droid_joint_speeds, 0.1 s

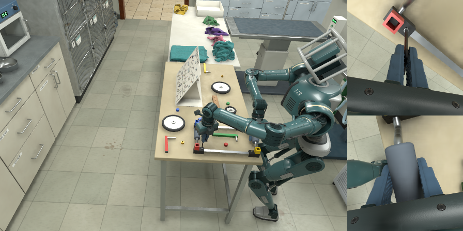R joints 81 -2 -93 102 -100 65 2, 274 184 862, -10 41 -91, 97 23 0, 35. L joints 106 49 -110 73 -77 86 -28, 548 354 936, 1 -1 -100, -77 -64 0, 6. Torso joints 330. Base. Camera 489 1268 1882, 19 -73 -66, -96 -28 4

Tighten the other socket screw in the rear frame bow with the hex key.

[0.00, 0.00, 0.00, 0.00, 0.00, 0.00, 0.00, 1.00, 0.01, 0.00, -0.01, 0.01, 0.00, -0.01, 0.44, 1.00, 0.000, 0.000, 0.000, 0.00]
